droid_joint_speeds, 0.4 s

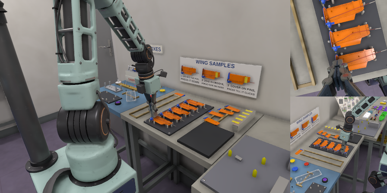R joints -45 7 -25 132 -1 34 22, 384 123 34, 16 0 -99, 0 -100 0, 0. Torso joints 206. Base. Camera -116 -423 423, 59 71 -38, 75 -66 -7

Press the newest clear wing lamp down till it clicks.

[0.00, 0.00, 0.01, 0.03, 0.00, -0.04, -0.02, 1.00, 0.000, 0.000, 0.000, 0.000]
